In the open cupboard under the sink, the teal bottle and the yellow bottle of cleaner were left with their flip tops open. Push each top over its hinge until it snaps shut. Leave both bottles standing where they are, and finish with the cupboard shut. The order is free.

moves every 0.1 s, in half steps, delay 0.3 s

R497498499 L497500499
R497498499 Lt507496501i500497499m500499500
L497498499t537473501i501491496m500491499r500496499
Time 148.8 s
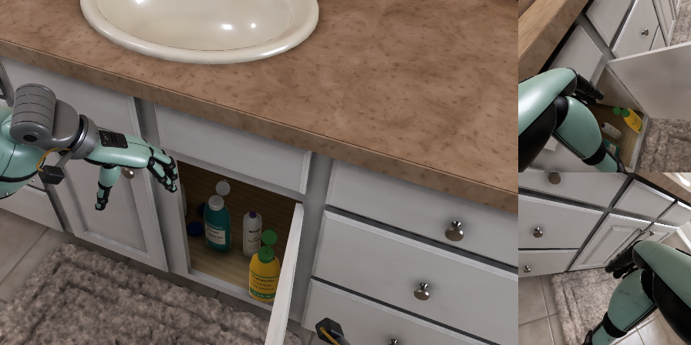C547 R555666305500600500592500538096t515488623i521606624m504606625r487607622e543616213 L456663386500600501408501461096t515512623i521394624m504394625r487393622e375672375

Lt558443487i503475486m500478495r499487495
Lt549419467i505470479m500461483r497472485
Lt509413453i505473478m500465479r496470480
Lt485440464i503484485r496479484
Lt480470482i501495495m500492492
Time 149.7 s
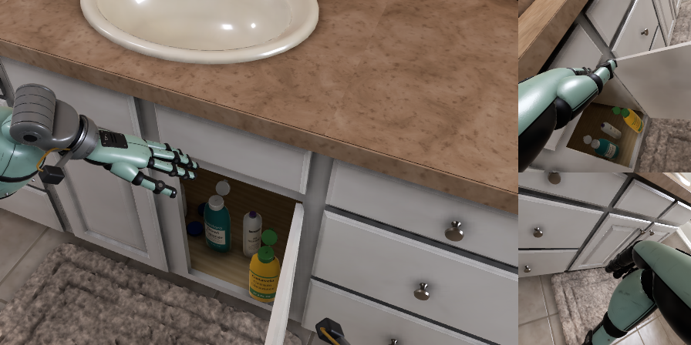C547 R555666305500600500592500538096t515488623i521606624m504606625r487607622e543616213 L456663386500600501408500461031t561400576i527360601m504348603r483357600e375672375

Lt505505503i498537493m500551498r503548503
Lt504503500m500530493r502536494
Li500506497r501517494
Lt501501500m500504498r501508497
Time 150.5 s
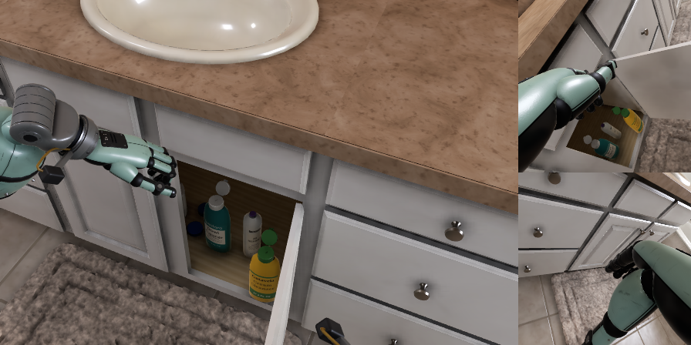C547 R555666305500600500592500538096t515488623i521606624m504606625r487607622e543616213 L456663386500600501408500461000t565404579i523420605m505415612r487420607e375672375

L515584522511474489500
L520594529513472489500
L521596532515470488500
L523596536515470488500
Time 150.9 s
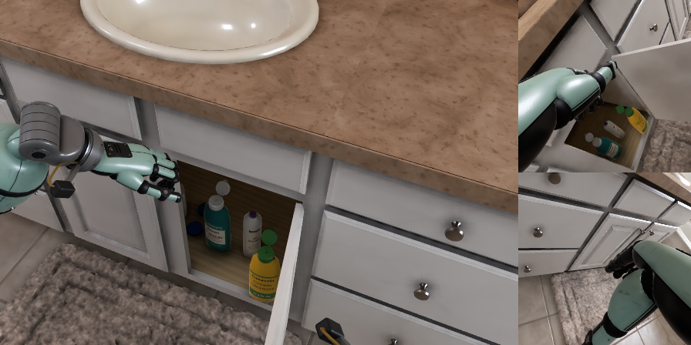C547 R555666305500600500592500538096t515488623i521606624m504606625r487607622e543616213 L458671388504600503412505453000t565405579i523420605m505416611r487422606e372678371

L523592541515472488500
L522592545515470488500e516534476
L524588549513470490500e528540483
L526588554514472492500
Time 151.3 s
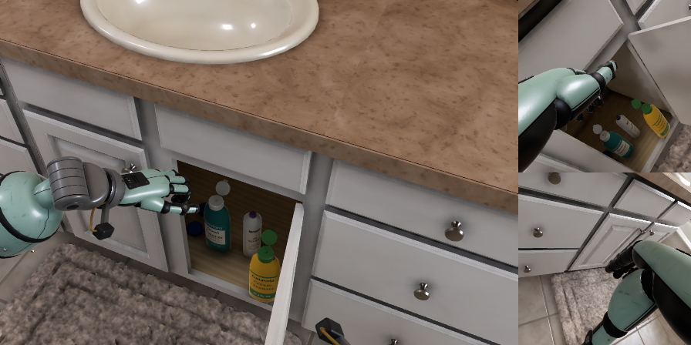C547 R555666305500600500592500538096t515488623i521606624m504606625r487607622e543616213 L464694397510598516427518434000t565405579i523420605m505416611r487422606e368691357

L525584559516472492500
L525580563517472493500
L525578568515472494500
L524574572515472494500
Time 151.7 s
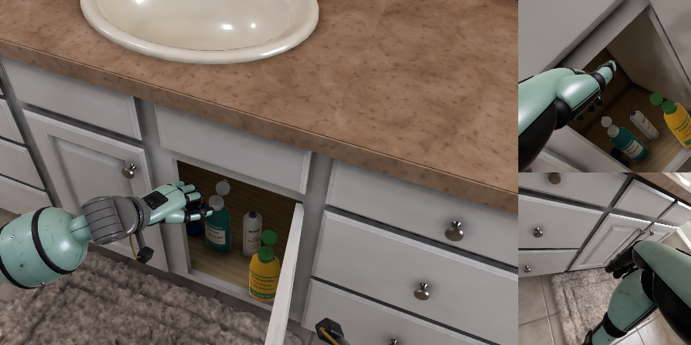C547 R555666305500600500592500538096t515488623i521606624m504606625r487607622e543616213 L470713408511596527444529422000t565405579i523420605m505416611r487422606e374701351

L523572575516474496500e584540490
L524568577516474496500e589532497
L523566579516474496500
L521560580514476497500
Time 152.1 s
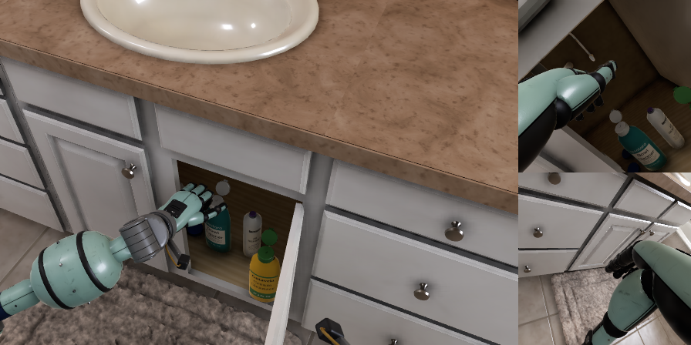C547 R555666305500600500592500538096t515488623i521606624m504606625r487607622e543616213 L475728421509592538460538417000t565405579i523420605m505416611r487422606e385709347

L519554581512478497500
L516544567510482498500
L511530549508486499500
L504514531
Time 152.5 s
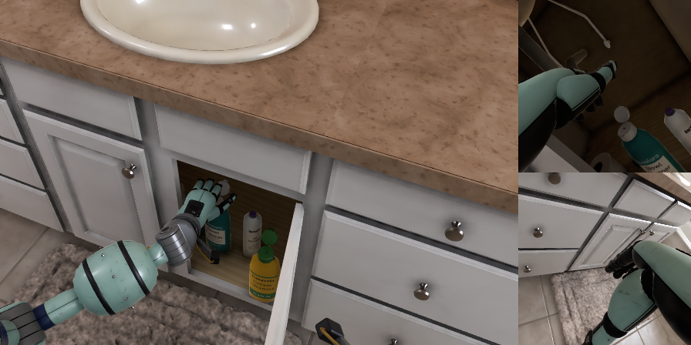C547 R555666305500600500592500538096t515488623i521606624m504606625r487607622e543616213 L480742438503588548477547415000t565405579i523420605m505416611r487422606e402714346

L501504513502496499500
hold
hold
hold
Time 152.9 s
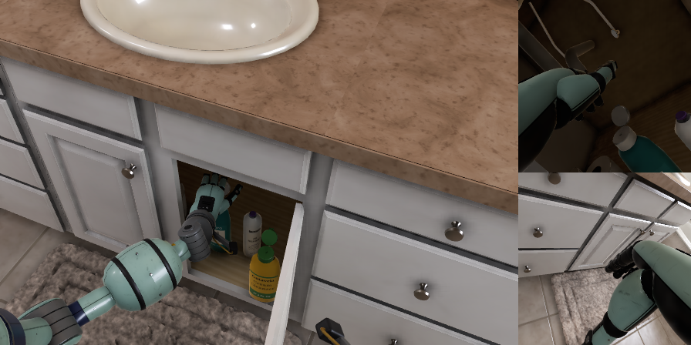C547 R555666305500600500592500538096t515488623i521606624m504606625r487607622e543616213 L482750450498585552485552416000t565405579i523420605m505416611r487422606e415714349

hold
hold
L496496501
hold
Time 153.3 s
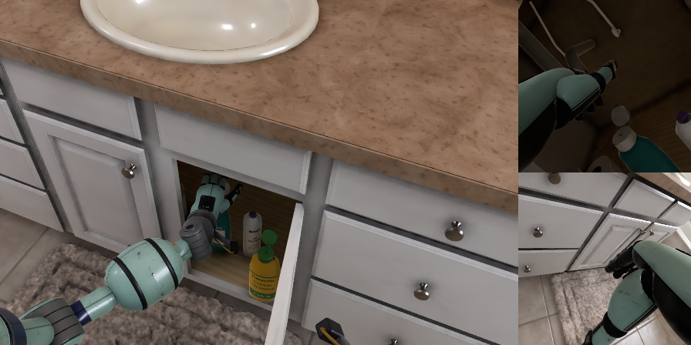C547 R555666305500600500592500538096t515488623i521606624m504606625r487607622e543616213 L483750450498585553486552416000t565405579i523420605m505416611r487422606e416714349

L497496499
hold
L497498499
L498500507501500497500
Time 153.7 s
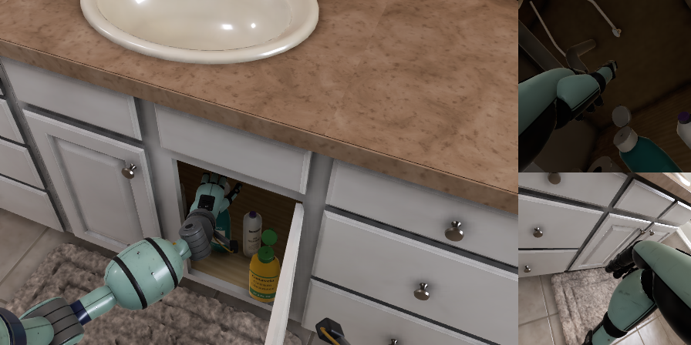C547 R555666305500600500592500538096t515488623i521606624m504606625r487607622e543616213 L482750450498585553486552416000t565405579i523420605m505416611r487422606e415714349

L507508540499502492500
L515514571499504486500
L517516586498504484500
L515516580498504484500
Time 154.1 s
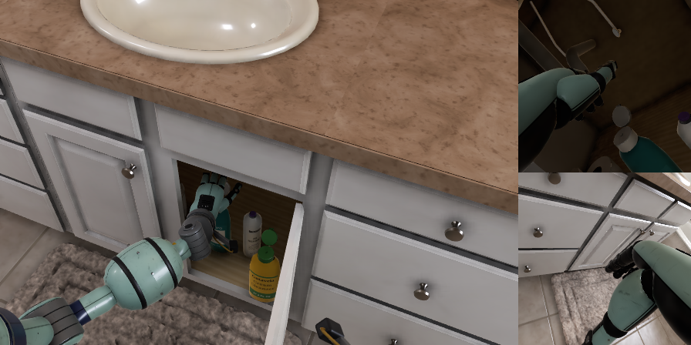C547 R555666305500600500592500538096t515488623i521606624m504606625r487607622e543616213 L482750451498585553486552416000t565405579i523420605m505416611r487422606e415714349

L516512562496502484500
L516512541491500488500
L512516525487500494500
L504524511485502500500
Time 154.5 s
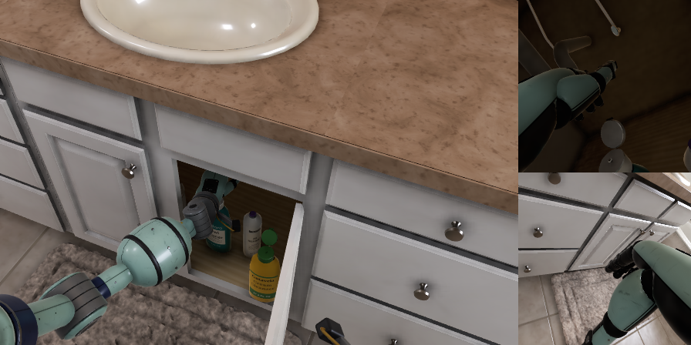C547 R555666305500600500592500538096t515488623i521606624m504606625r487607622e543616213 L487754467509585552489552415000t565405579i523420605m505416611r487422606e426707359

L496530495486502501500
L492524484487500501500
L489512478493500503500
L486500475497500508500
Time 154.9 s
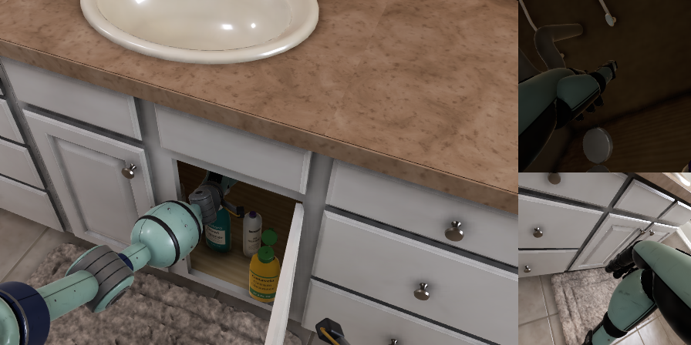C547 R555666305500600500592500538096t515488623i521606624m504606625r487607622e543616212 L490759474513589544491545411000t565405579i523420605m505416611r487422606e438697367

L481492473500500511500
L481486473501500513500e483530474
L481484473501500513500e488526475
L482484471503500512500
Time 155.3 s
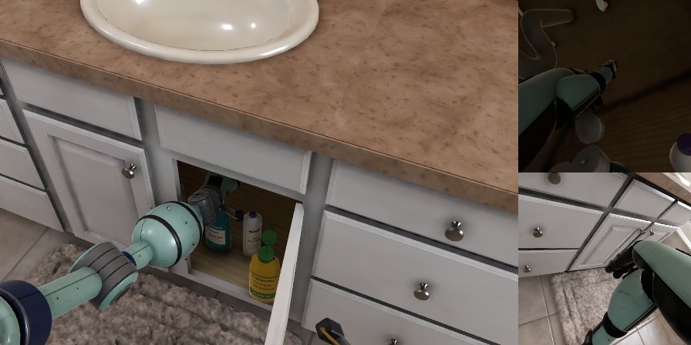C547 R555666305500600500592500538096t515488623i521606624m504606625r487607622e543616213 L488764471510592538489539409000t565405579i523420605m505416611r487422606e435700365

L480486467503500512500
L477492464500500511500
L479496468502500510500
L481500469501500508500
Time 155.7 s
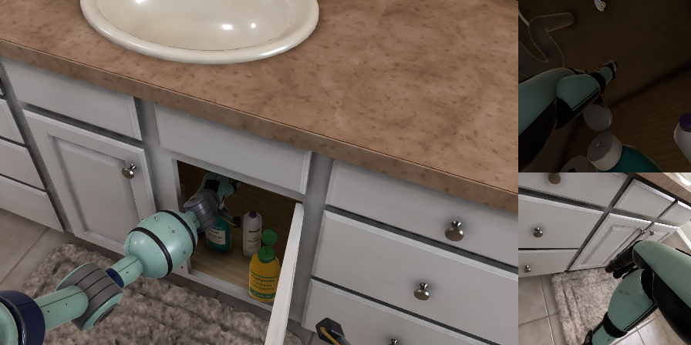C547 R555666305500600500592501538096t515488623i521606624m504606625r487607622e543616213 L484761465501592539485539409000t565405579i523420605m505416611r487422606e429707358

L485504472
L487504479
L494502490
hold
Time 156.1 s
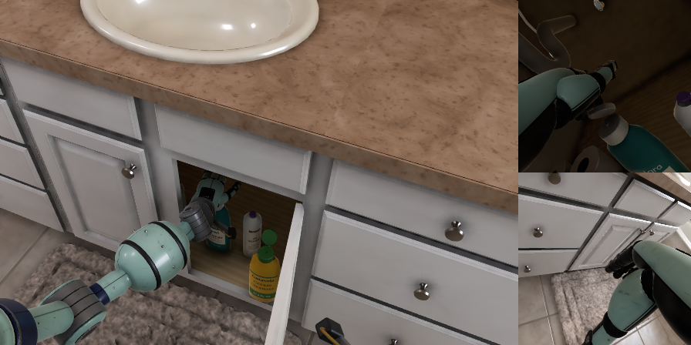C547 R555666305500600500592500538096t515488623i521606624m504606625r487607622e543616213 L480761458495592540483538409000t565405579i523420605m505416611r487422606e423711354

L499498498
hold
hold
hold
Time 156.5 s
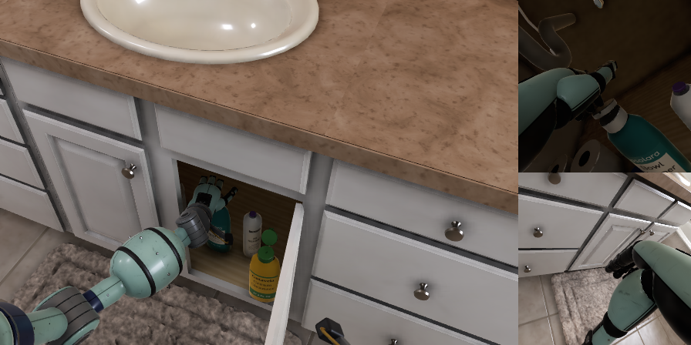C547 R555666305500600500592500538096t515488623i521606624m504606625r487607622e543616213 L479762456495592540483538409000t565405579i523420605m505416611r487422606e422712353

hold
L499498498
hold
hold
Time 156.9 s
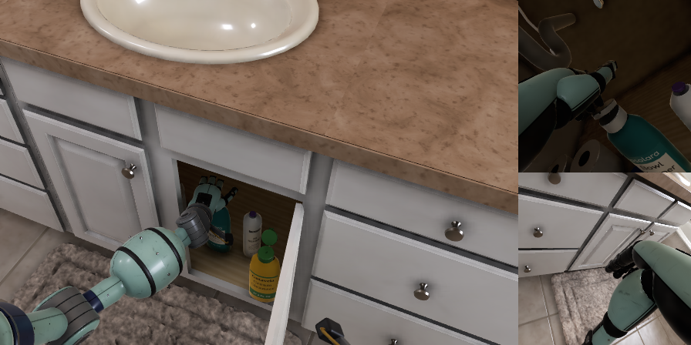C547 R555666305500600500592500538096t515488623i521606624m504606625r487607622e543616213 L479762456495592540483538409000t565405579i523420605m505416611r487422606e422712353

hold
L499500498
L499504498
L497508499
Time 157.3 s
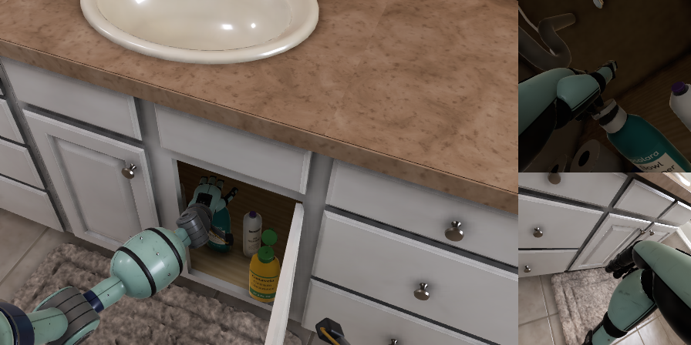C547 R555666305500600500592500538096t515488623i521606624m504606625r487607622e543616213 L479762456495592540483538409000t565405579i523420605m505416611r487422606e422712353

L497510499
L497510499
L499510496
L499514496
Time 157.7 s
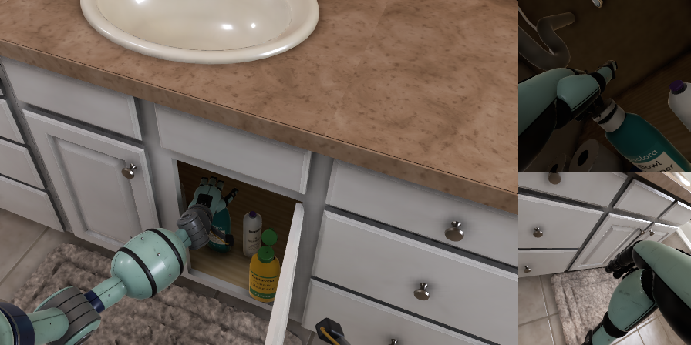C547 R555666305500600500592500538096t515488623i521606624m504606625r487607622e543616213 L479764456495592540483538409000t565405579i523420605m505416611r487422606e422712352

L497498499
L497496497498500501500m501502502
L497498499
hold
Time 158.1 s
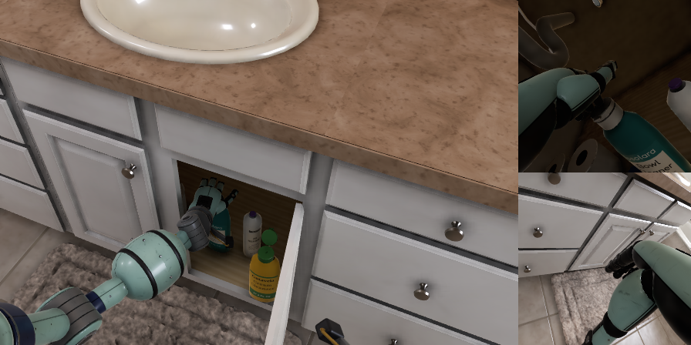C547 R555666305500600500592500538096t515488623i521606624m504606625r487607622e543616213 L479764456495591541483539410000t565405579i523420605m504415610r487422606e423712352

hold
Lm500501500
L500494494500502500500
L509476484506508500500
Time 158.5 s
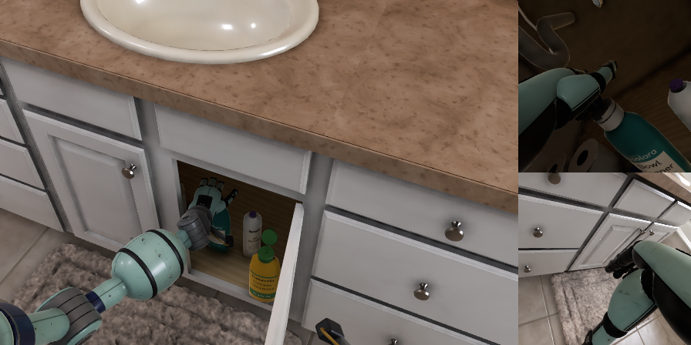C547 R555666305500600500592500538096t515488623i521606624m504606625r487607622e543616213 L479764456495591540483539409000t565405579i523420605m505416611r487422606e423712352

L519458471513516499500
L527454455516522496500
L532460440514528492500m500499500
L534470433513532489500
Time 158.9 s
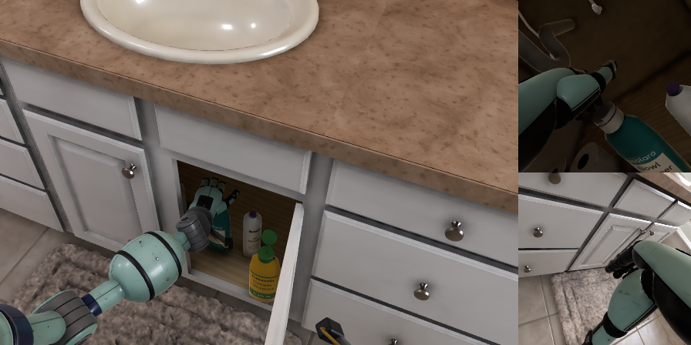C547 R555666305500600500592501538096t515488623i521606624m504606625r487607622e543616213 L481759453498589545477543413000t565405579i523420605m505417611r487422606e419714350

L532480429509532486500
L532488429506532483500
L530492430504532483500
L528494429504532483500e469500487
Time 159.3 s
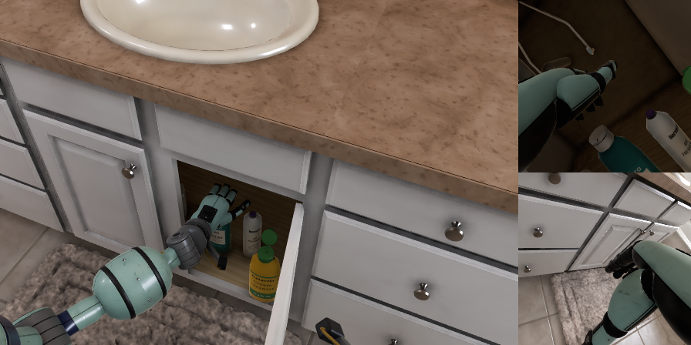C547 R555666305500600500592501538096t515488623i521606624m504606625r487607622e543616213 L488753442512585552464552422000t565405579i523420605m505416611r487422606e410716345

L527496431502532482500
L525498434500530483500
L522500442499526486500
L516500453499522487500
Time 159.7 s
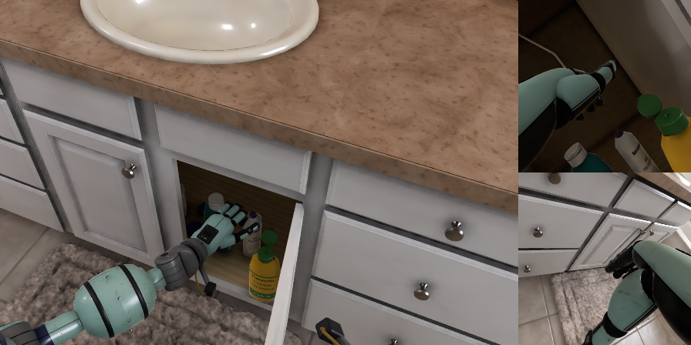C547 R555666305500600500592500538096t515488623i521606624m504606625r487607622e543616213 L497751425537580548453561436000t565405579i523420605m505416611r487422606e398717338

L510500470499514492500
L503500486499506496500
hold
hold
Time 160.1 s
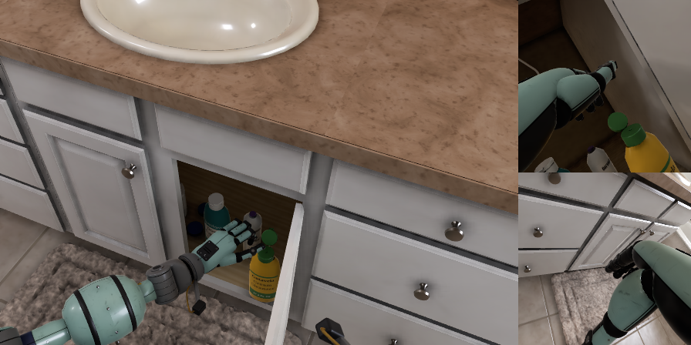C547 R555666305500600500592500538096t515488623i521606624m504606625r487607622e543616213 L501751415550576541449564443000t565405579i523420605m505416611r487422606e395717336

L500498500
hold
hold
L500500500
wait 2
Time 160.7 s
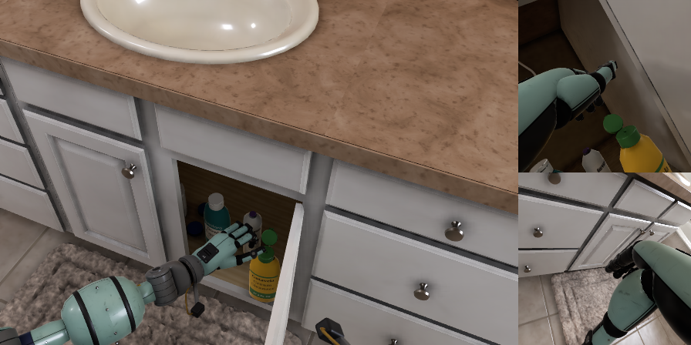C547 R555666305500600500592500538096t515488623i521606624m504606625r487607622e543616213 L501751414551576540449565443000t565405579i523420605m505416611r487422606e395717336

L517502526
L535506551499500498500
L544508562
L541510561499500498500
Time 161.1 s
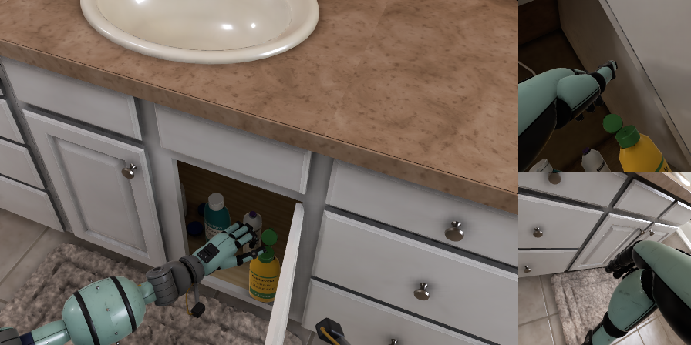C547 R555666305500600500592500538096t515488623i521606624m504606625r487607622e543616213 L503752416551576540449565443000t565405579i523420605m505416611r487422606e397717338

L541506561501500497500
L539508560
L529510557
L516512552500500504500
